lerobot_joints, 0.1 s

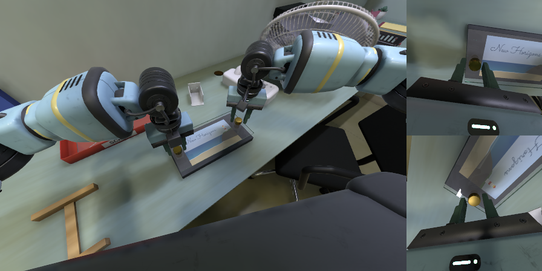R joints 130 44 -98 103 -87 85 -100, 528 -216 817, 1 0 -100, 37 93 0, 37. L joints 117 18 -83 106 -95 96 99, 450 21 817, -1 -1 -100, 21 -98 1, 36. Torso joints 296. Base. Camera 219 -15 1187, 58 -12 -81, -21 -98 0
{"right_j1.pos": 129.8, "right_j2.pos": 43.8, "right_j3.pos": -98.4, "right_j4.pos": 102.8, "right_j5.pos": -87.3, "right_j6.pos": 84.6, "right_j7.pos": -99.9, "right_grip.pos": 33, "left_j1.pos": 116.7, "left_j2.pos": 18.0, "left_j3.pos": -82.7, "left_j4.pos": 105.8, "left_j5.pos": -95.0, "left_j6.pos": 96.2, "left_j7.pos": 99.2, "left_grip.pos": 33, "t1.pos": 296.0, "forward.pos": 0.0, "left.pos": 0.0, "turn_left.pos": 0.0}

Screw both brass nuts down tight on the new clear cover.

{"right_j1.pos": 129.7, "right_j2.pos": 43.9, "right_j3.pos": -98.2, "right_j4.pos": 102.8, "right_j5.pos": -87.3, "right_j6.pos": 84.6, "right_j7.pos": -128.0, "right_grip.pos": 33, "left_j1.pos": 116.0, "left_j2.pos": 17.7, "left_j3.pos": -81.9, "left_j4.pos": 105.9, "left_j5.pos": -95.7, "left_j6.pos": 97.3, "left_j7.pos": 126.9, "left_grip.pos": 33, "t1.pos": 295.9, "forward.pos": 0.0, "left.pos": 0.0, "turn_left.pos": 0.0}
